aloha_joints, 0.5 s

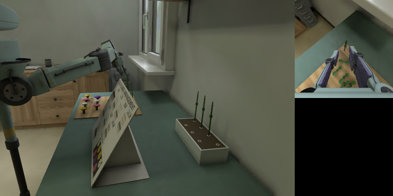R joints -22 103 -88 66 -103 72 46, 679 619 201, 40 41 -82, 71 -71 0, 30. Torso joints 611. Base. Camera 565 -778 465, 20 93 -31, 98 -21 2
[-0.382, 1.800, -1.541, 1.152, -1.803, 1.252, 0.809, 0.25, 0.611, 0.000, 0.000, 0.000]

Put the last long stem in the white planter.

[-0.419, 1.771, -1.556, 1.072, -1.813, 1.221, 0.769, 0.25, 0.611, 0.000, 0.000, 0.000]
